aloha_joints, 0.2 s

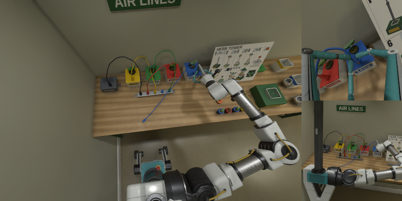R joints 139 79 -117 102 -120 35 14, 797 -422 138, 90 1 -44, -39 -44 -81, 10, tips 0 -9 165, 13 10 169, -9 1 165. Torso joints 131. Base. Camera 313 -16 849, 36 -4 -93, -12 -99 -1
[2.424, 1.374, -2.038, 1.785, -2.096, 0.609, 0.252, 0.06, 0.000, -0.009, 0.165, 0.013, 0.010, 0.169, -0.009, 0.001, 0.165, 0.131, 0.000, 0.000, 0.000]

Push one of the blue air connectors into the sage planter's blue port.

[2.391, 1.298, -2.051, 1.712, -2.137, 0.562, 0.324, 0.00, 0.000, -0.003, 0.162, -0.001, 0.000, 0.161, 0.001, 0.000, 0.161, 0.131, 0.000, 0.000, 0.000]
